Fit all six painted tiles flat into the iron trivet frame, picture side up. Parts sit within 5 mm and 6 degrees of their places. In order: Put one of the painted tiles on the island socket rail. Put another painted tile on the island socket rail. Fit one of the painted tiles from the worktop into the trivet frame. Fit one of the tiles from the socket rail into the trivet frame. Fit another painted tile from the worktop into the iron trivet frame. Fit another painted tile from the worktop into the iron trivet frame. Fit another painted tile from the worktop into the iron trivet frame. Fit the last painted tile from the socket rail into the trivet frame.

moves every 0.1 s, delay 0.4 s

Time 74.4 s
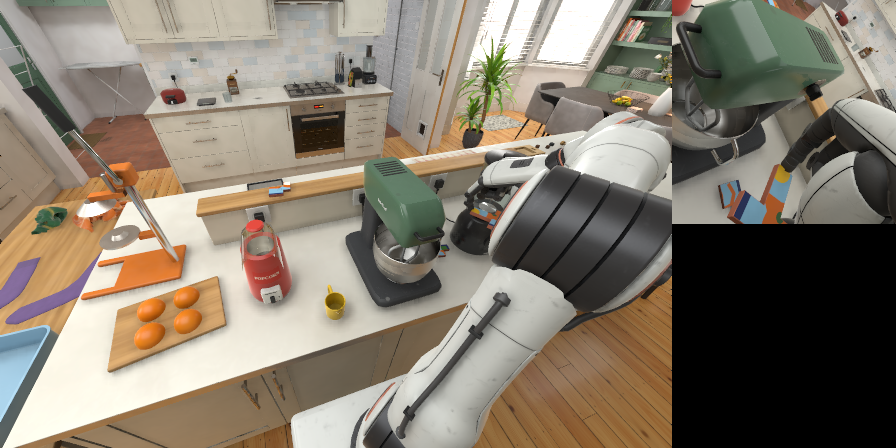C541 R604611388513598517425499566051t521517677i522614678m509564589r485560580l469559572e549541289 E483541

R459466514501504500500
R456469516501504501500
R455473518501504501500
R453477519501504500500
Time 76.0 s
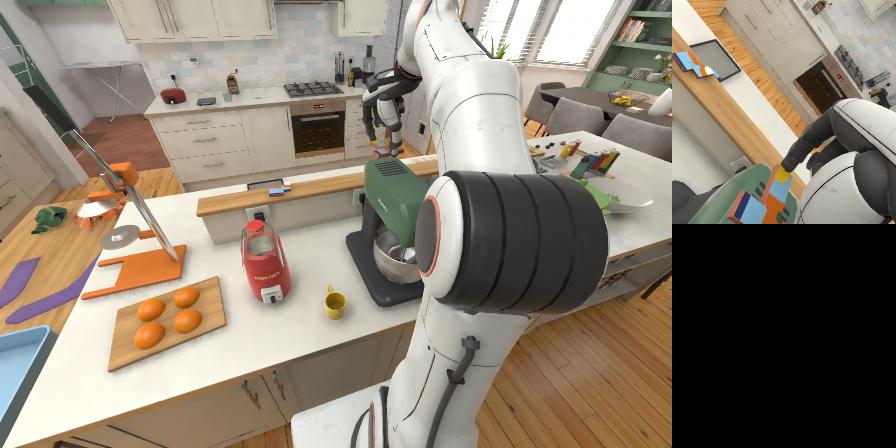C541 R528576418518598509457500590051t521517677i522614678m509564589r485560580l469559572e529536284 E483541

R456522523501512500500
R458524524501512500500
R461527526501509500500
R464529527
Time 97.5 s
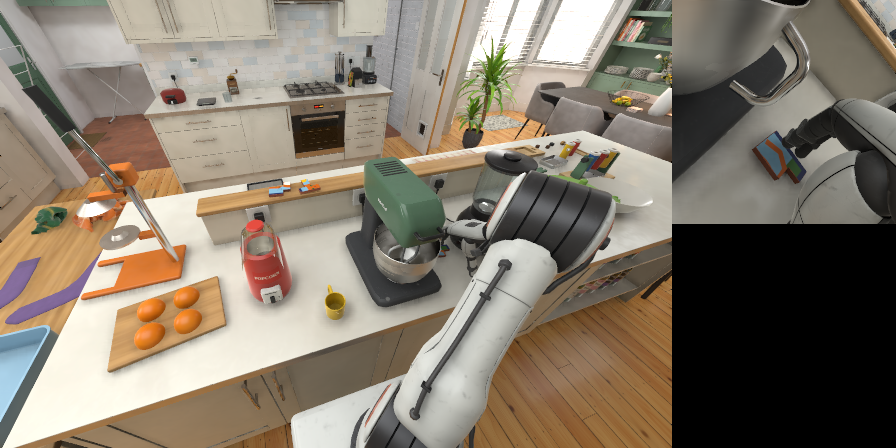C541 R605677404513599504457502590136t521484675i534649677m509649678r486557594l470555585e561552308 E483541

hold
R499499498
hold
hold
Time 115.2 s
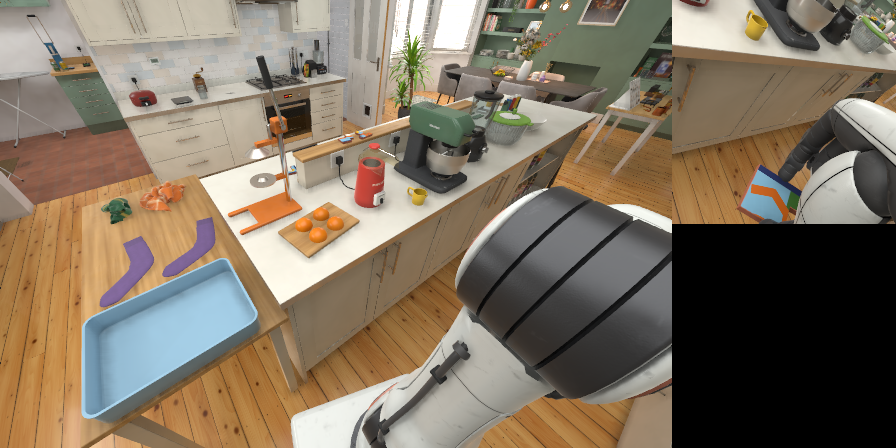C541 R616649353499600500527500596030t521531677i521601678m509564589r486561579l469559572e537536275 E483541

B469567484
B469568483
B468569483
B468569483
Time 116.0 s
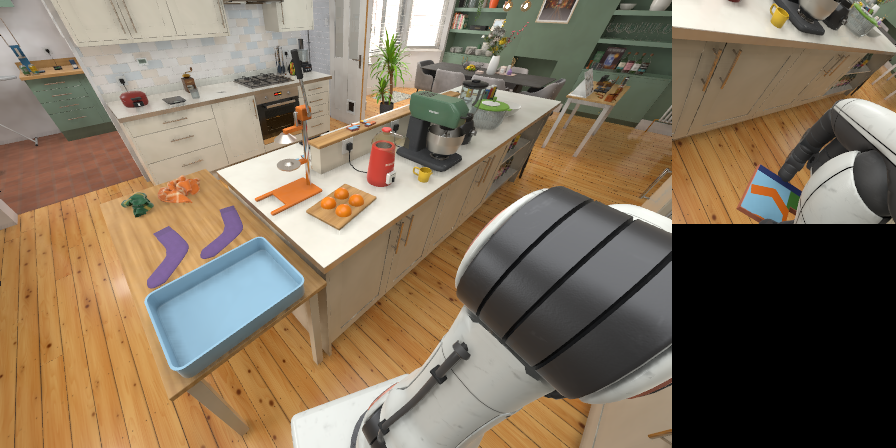C541 R616649353499600500527500596030t521531677i521601678m509564589r486561579l469559572e538536276 E483541

B470565484
B471564484
B471563484
B472561485
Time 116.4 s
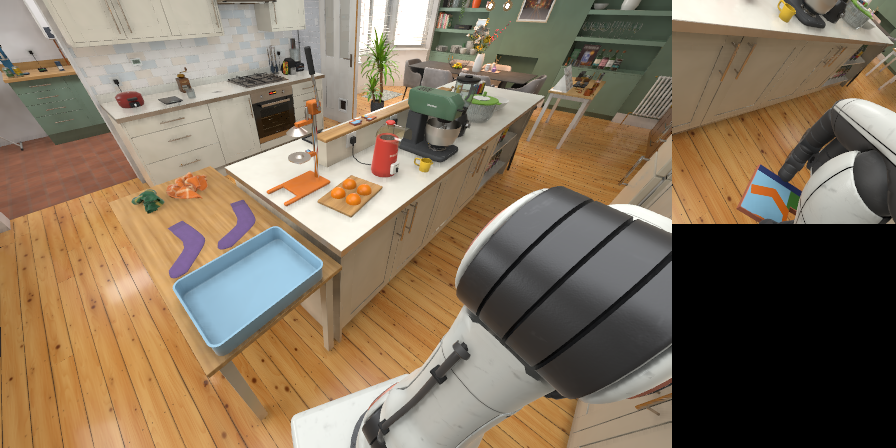C541 R616649353499600500527500596030t521531677i521601678m509564589r486561579l469559572e537536276 E483541

B473560486
B474558486
B474555486
B475552487
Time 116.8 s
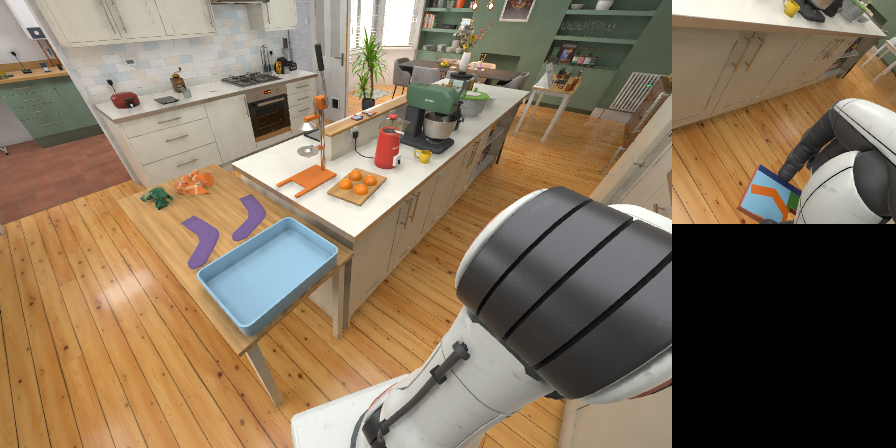C541 R616649353500600500527500596030t521531677i521601678m509564589r486561579l469559572e537536276 E483541

B476551488
B478548489
B480545489
B481542489
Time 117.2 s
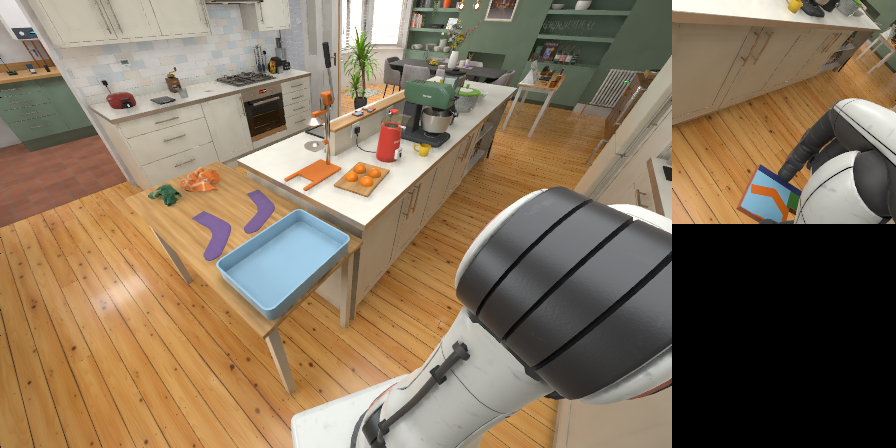C541 R616649353500600500527500596030t521531677i521601678m509564589r486561579l469559572e537536275 E483541

B482538490
B483535492
B485532493
B487528493
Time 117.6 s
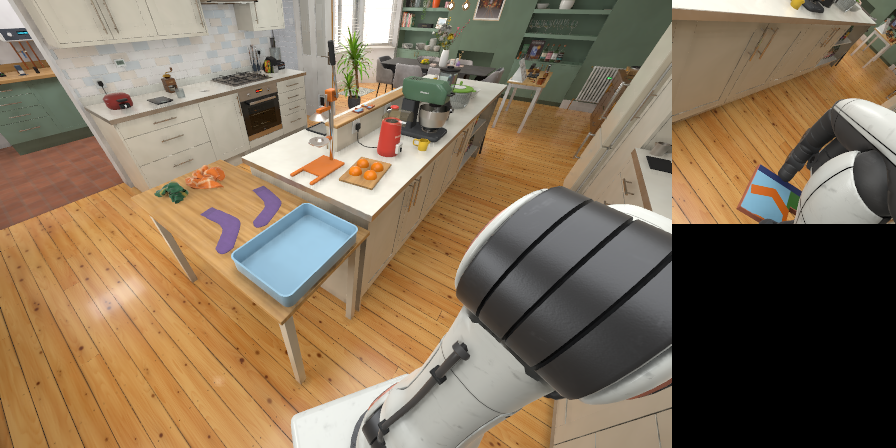C541 R616649353500600500527500596030t521531677i521601678m509564589r486561579l469559572e536536275 E483541

B488524494
B490521495
B492518496
B494514496
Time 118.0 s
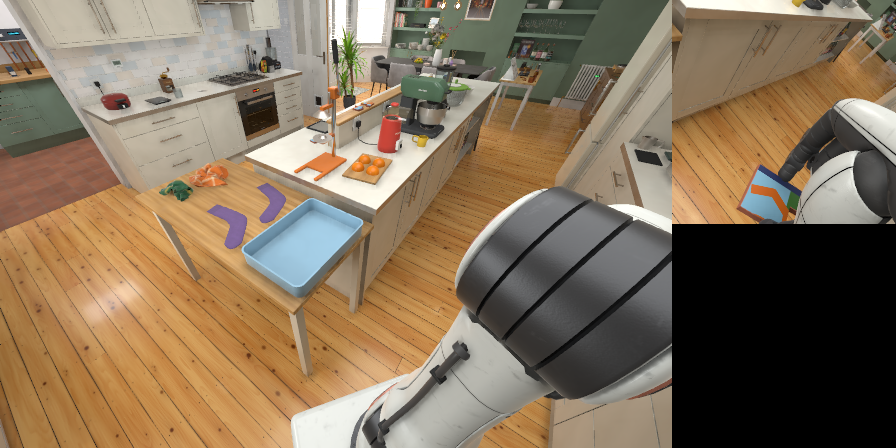C541 R616649353500600500527500596030t521531677i521601678m509564589r486561579l469559572e536536274 E483541

B495510497
B497506498
hold
B500503498
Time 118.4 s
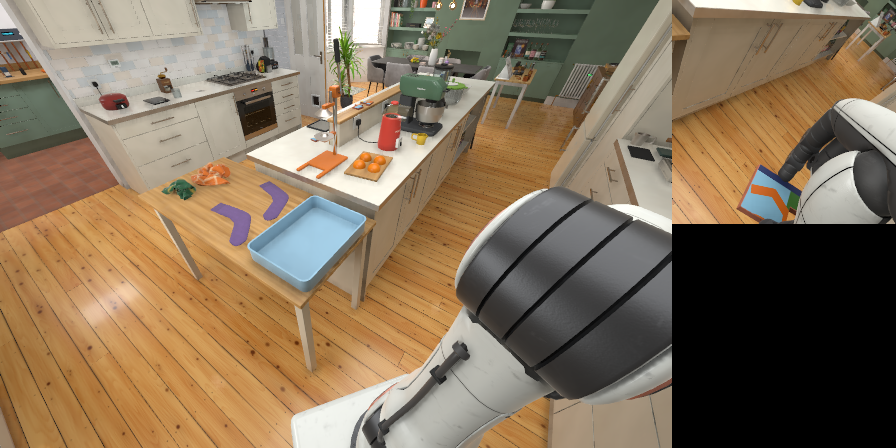C541 R616649353500600500527500596030t521531677i521601678m509564589r486561579l469559572e535536274 E483541

B500507495
B501513490
B501519486
B501525482
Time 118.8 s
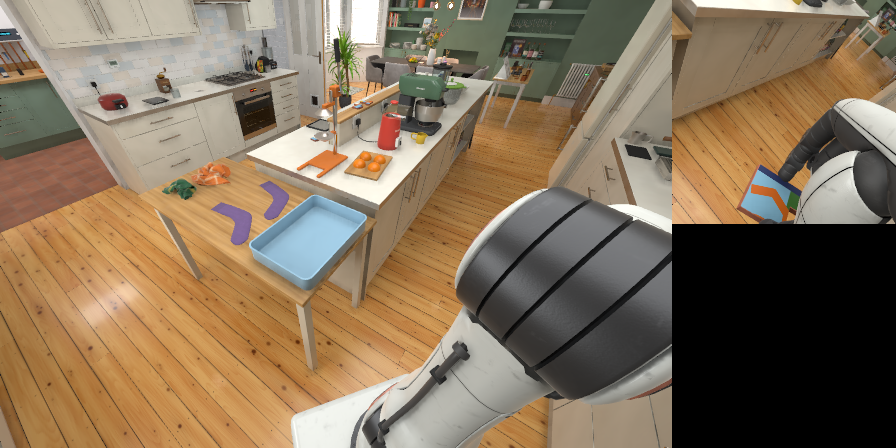C541 R616649353500600500527500596030t521531677i521601678m509564589r486561579l469559572e535536273 E483541

B501529479
B502534474
B503539471
B503544467
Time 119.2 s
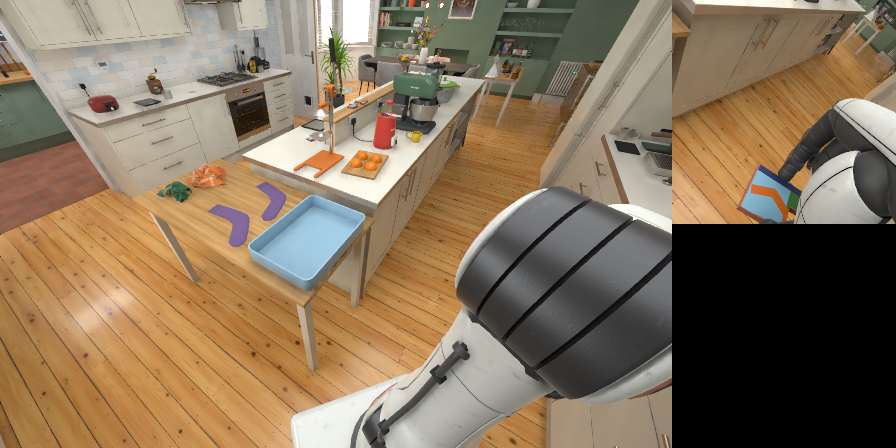C541 R616649353499600500527500596030t521531677i521601678m509564589r486561579l469559572e535536273 E483541

B504548464
B504552461
B504556458
B505559455
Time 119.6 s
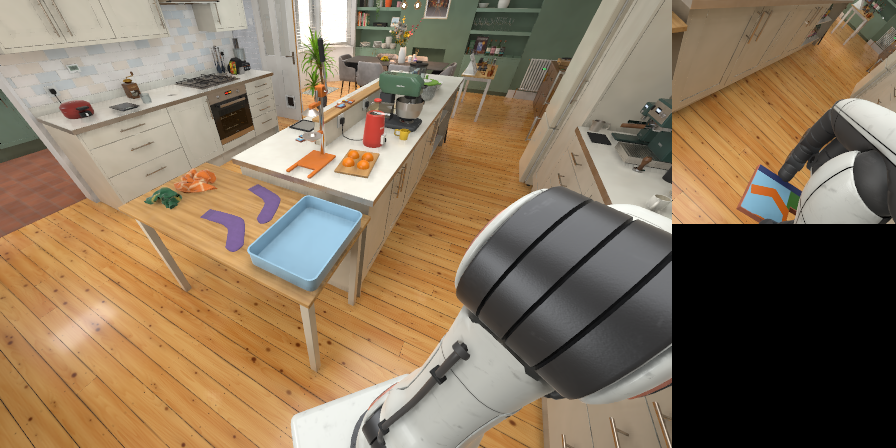C541 R616649353499600500527500596030t521531677i521601678m509564589r486561579l469559572e536536274 E483541

B505563453
B506566451
B506568449
B506570446
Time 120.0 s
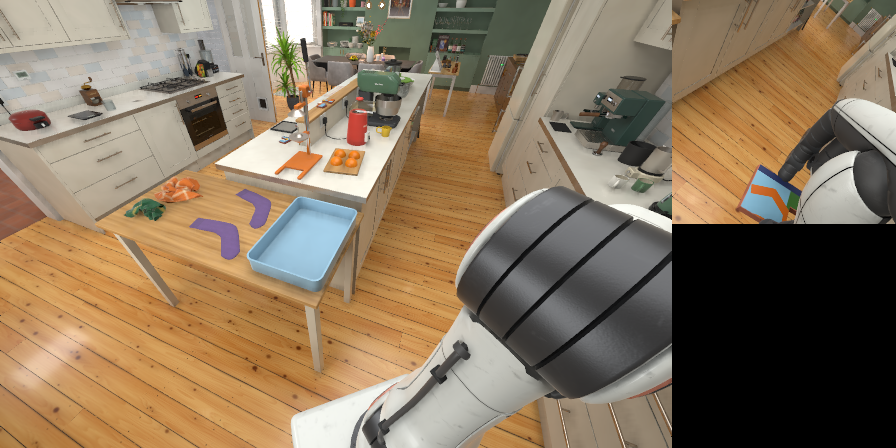C541 R616649353499600500527500596030t521531677i521601678m509564589r486561579l469559572e537536274 E483541

B506571446
B507573445
B507574445
B507574444
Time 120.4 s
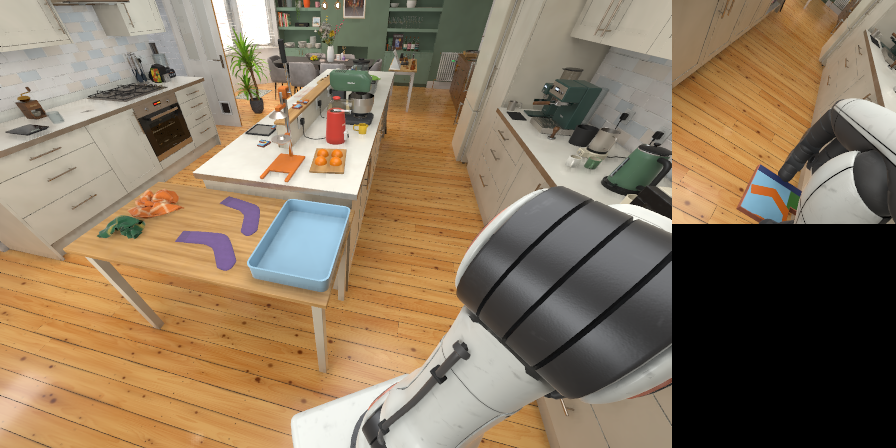C541 R616649353499600500527500596030t521531677i521601678m509564589r486561579l469559572e538536274 E483541

B506572445
B506572445
B507572446
B507571447
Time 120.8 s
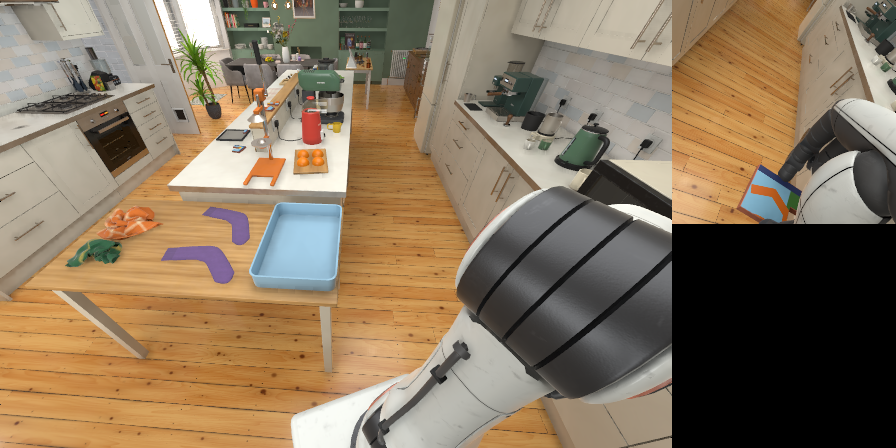C541 R616649353499600500527500596030t521531677i521601678m509564589r486561579l469559572e538536274 E483541

B506571446
B506568449
B506565451
B505562453
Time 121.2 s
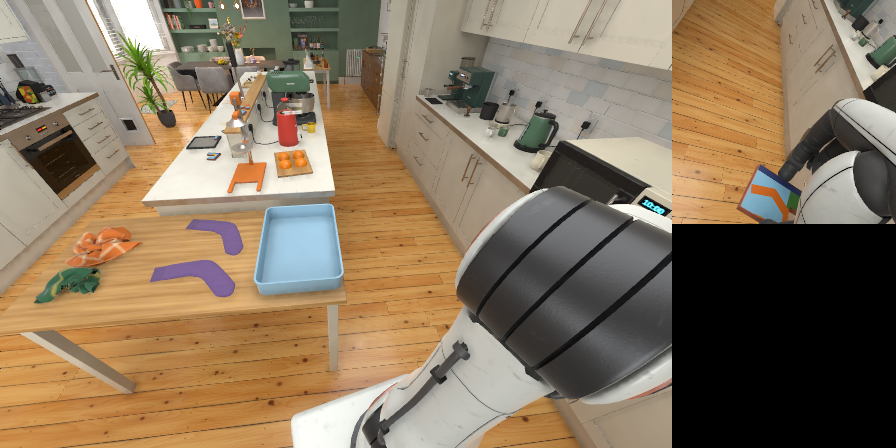C541 R616649353499600500527500596030t521531677i521601678m509564589r486561579l469559572e538536274 E483541

B504560454
B504556458
B504552461
B504549463
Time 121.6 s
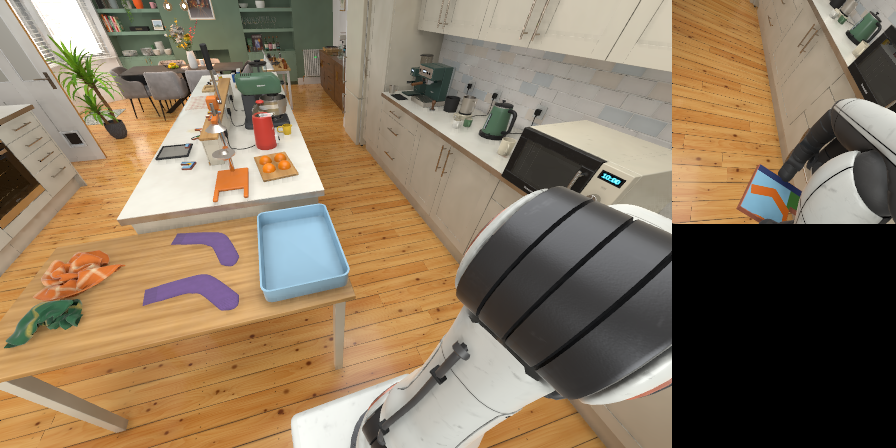C541 R616649353500600500527500596030t521531677i521601678m509564589r486561579l469559572e538536274 E483541

B503545466
B503539471
B502535474
B502530477
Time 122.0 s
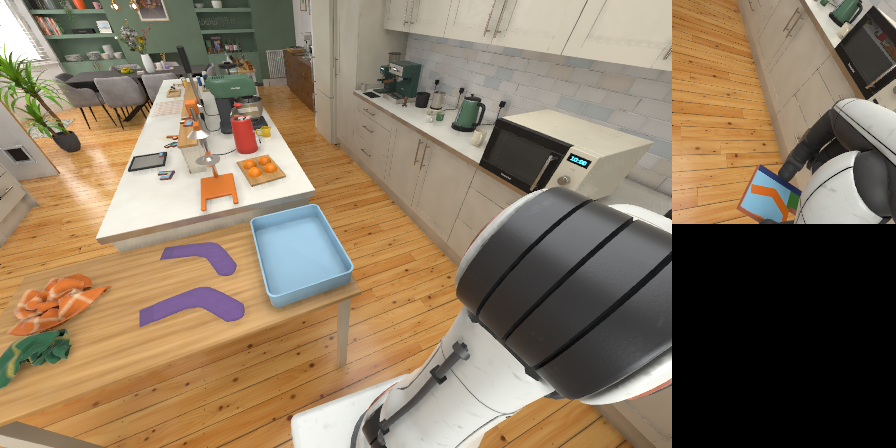C541 R616649353500600500527500596030t521531677i521601678m509564589r486561579l469559572e537536274 E483541

B501525481
B501519485
B501514489
B501509493
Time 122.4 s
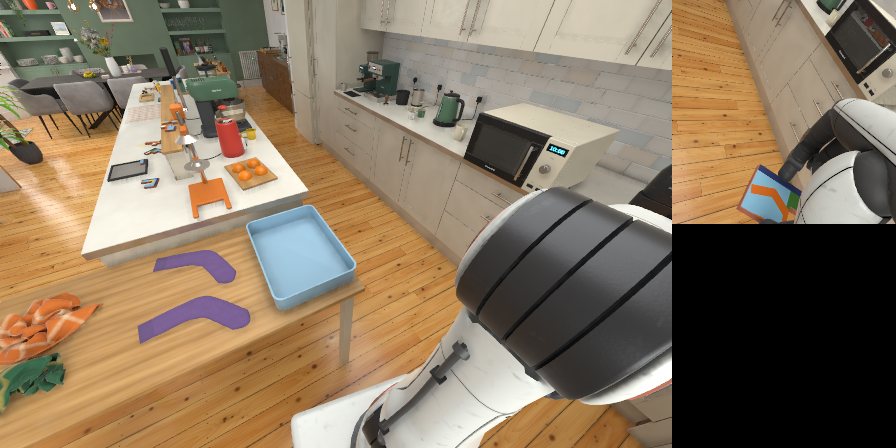C541 R616649353500600500527500596030t521531677i521601678m509564589r486561579l469559572e536536273 E483541

hold
hold
hold
B500501500
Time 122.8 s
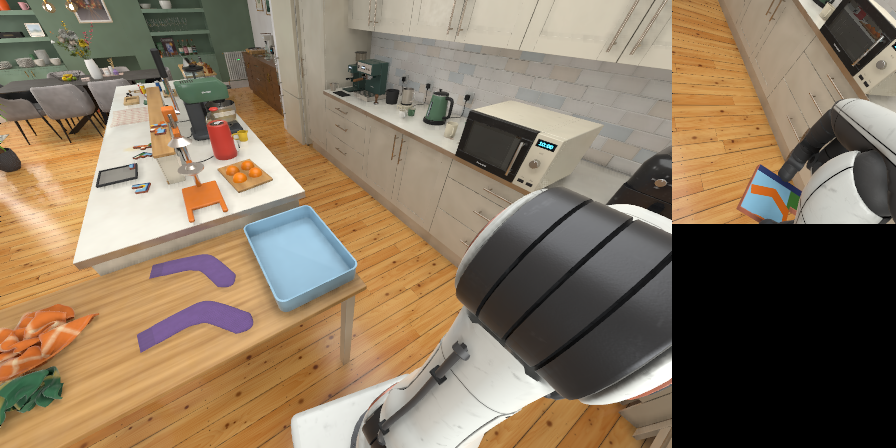C541 R616649353500600500527500596030t521531677i521601678m509564589r486561579l469559572e535536273 E483541

B500504500
B499508500
B498513501
B497517501
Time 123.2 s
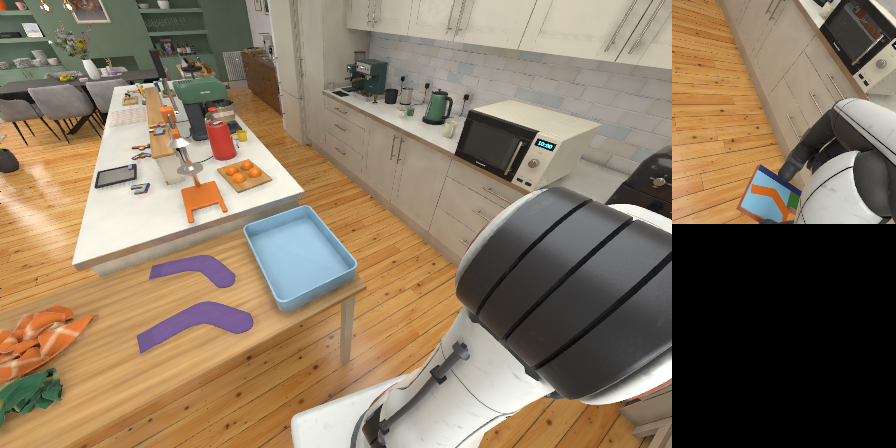C541 R616649353500600500527500596030t521531677i521601678m509564589r486561579l469559572e534536273 E483541

B497521501
B497524501
B496528501
B495532501
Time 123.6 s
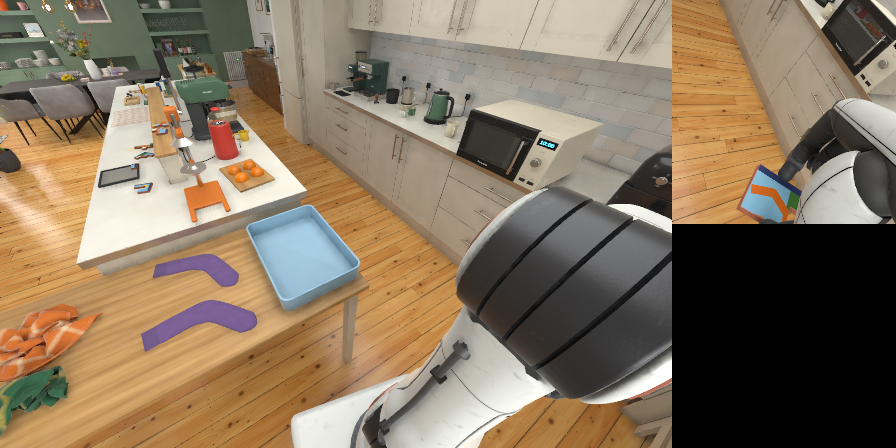C541 R616649353499600500527501596030t521531677i521601678m509564589r486561579l469559572e535536273 E483541

B495536502
B495539502
B494543502
B493546502
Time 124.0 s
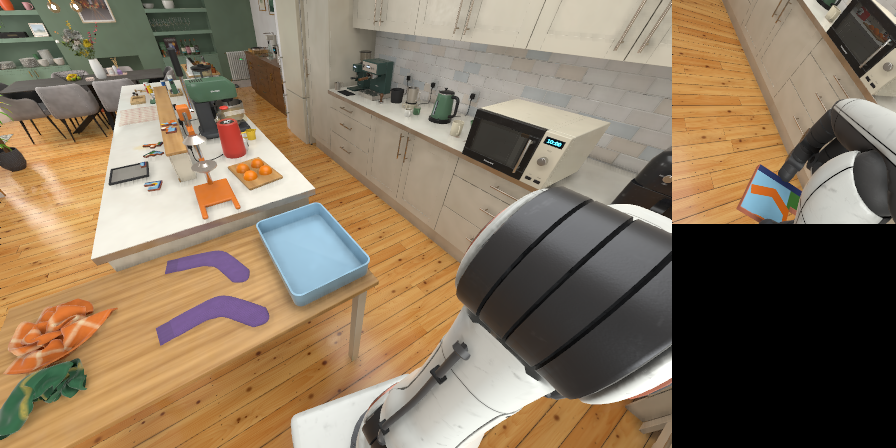C541 R616649353499600500527501596030t521531677i521601678m509564589r486561579l469559572e536536274 E483541

B493549502
B493552502
B492556502
B492558503
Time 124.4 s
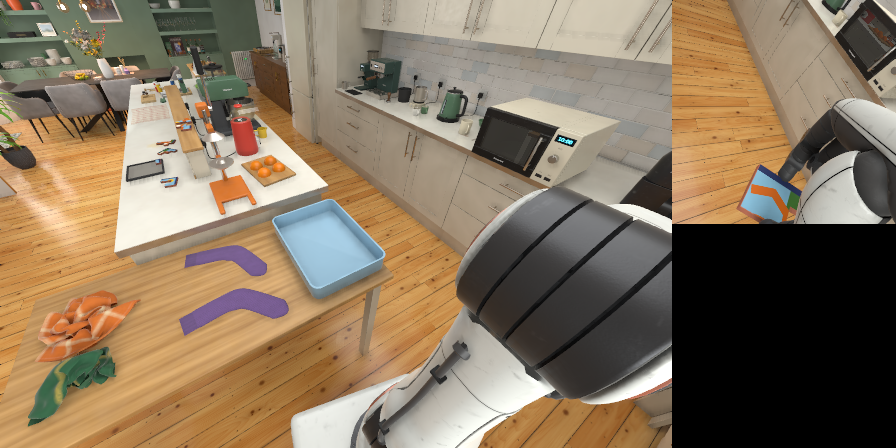C541 R616649353499600500527501596030t521531677i521601678m509564589r486561579l469559572e537536274 E483541

B491562503
B491564503
B491566503
B491567503
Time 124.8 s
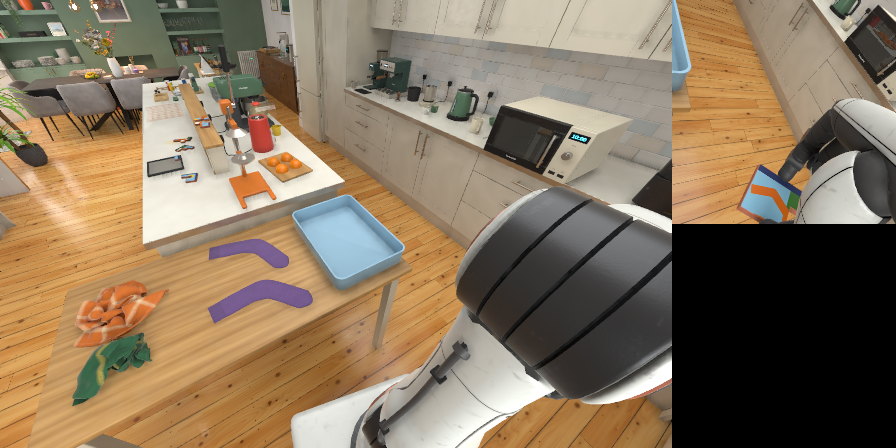C541 R616649353499600500527500596030t521531677i521601678m509564589r486561579l469559572e537536274 E483541

B490568503
B490571503
B490572503
B490572503
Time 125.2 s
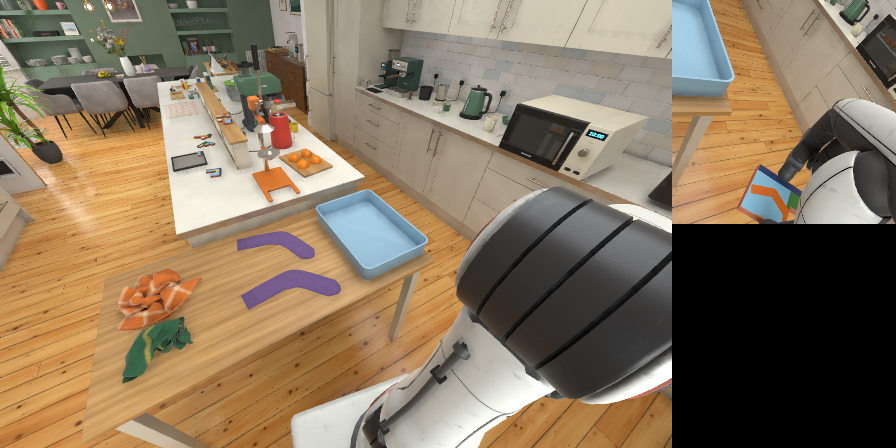C541 R616649353500600500527500596030t521531677i521601678m509564589r486561579l469559572e538536275 E483541

B489573504
B489575504
B489575503
B489574503
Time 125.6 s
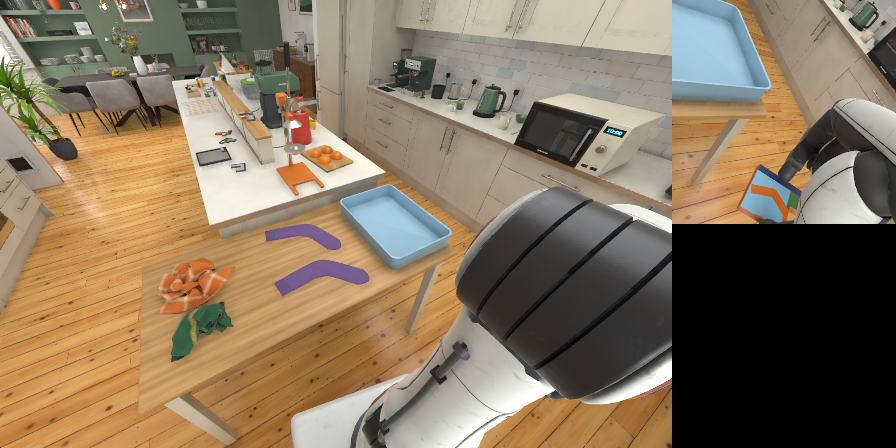C541 R616649353500600500527500596030t521531677i521601678m509564589r486561579l469559572e538536275 E483541

B490574503
B490574503
B489575504
B489573504
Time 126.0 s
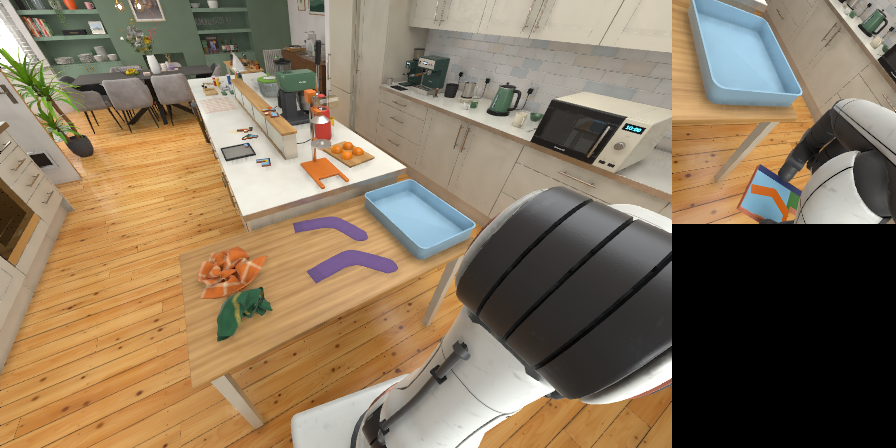C541 R617649353500600500527500596030t521531677i521601678m509564589r486561579l469559572e538536275 E483541

B490572503
B490571503
B490568503
B491568503
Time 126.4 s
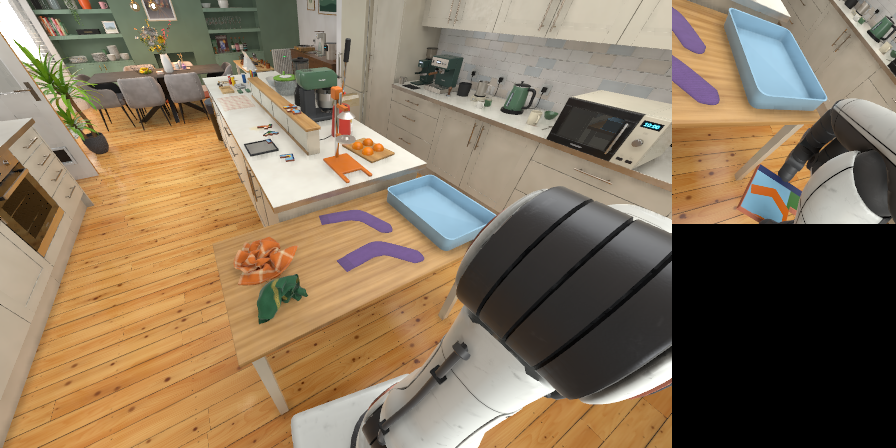C541 R617649353500600500527500596030t521531677i521601678m509564589r486561579l469559572e538536275 E483541

B491567503
B491563503
B491560503
B492558503
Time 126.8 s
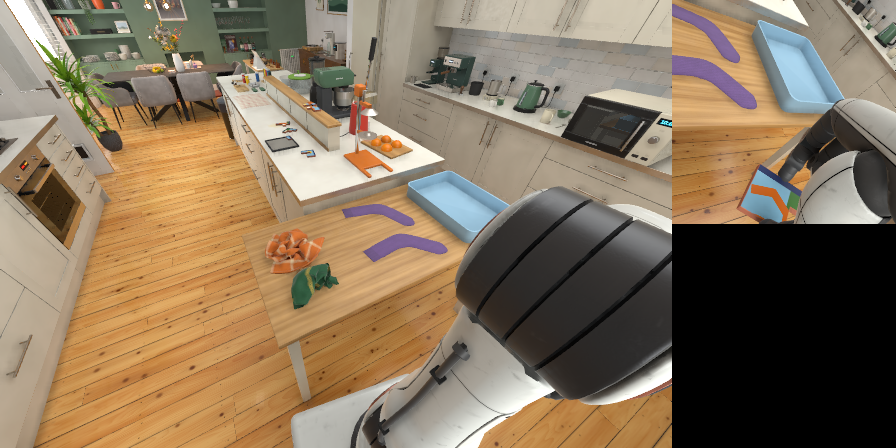C541 R616649353500600500527500596030t521531677i521601678m509564589r486561579l469559572e538536275 E483541

B492556502
B492554502
B493550502
B494547502
